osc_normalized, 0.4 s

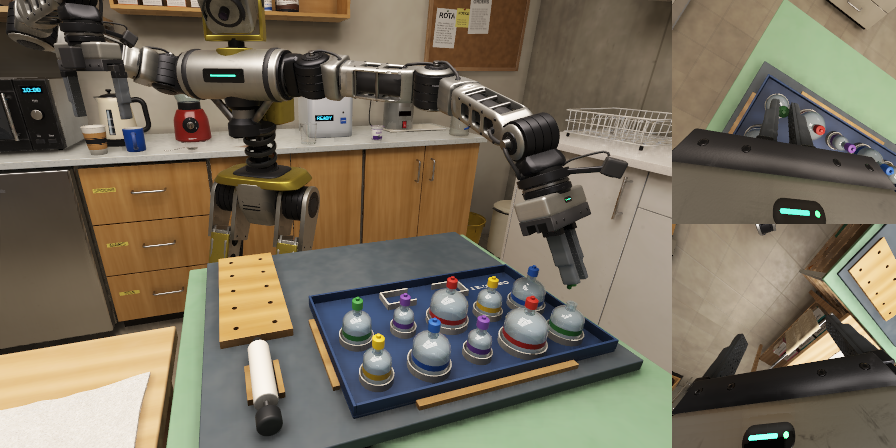R 394 -90 1130, 0 0 -100, 0 100 0, 110. L 398 764 935, 29 41 -87, 82 -57 1, 14. Base. Camera 956 593 1207, -87 -30 -38, -33 94 0

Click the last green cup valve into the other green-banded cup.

[0.000, 0.000, 0.000, 0.000, 0.000, 0.000, -1.00, 0.000, 0.042, -0.086, 0.001, 0.008, 0.020, 0.99, 0.000, 0.000, 0.000]
